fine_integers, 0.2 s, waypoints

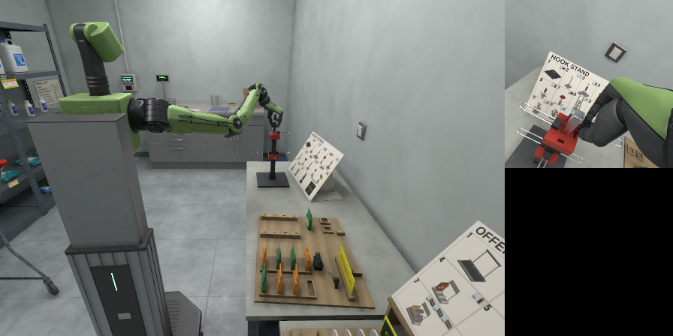R 485 -690 1212, 8 -3 -100, -9 -100 3, 5, tips 15 33 124, 15 61 125, 6 45 63, -10 43 56. Base. Camera -879 -432 1579, 91 -9 -42, -9 -100 1
48515,-69048,121213,31067,-1442,1195,460,1510,3309,12437,1543,6072,12540,644,4466,6273,-984,4316,5592,0,0,0

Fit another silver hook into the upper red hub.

48529,-68955,120282,31020,-1484,1034,0,1624,4736,12016,1742,4588,12041,639,4484,6287,-983,4328,5596,2,0,-2
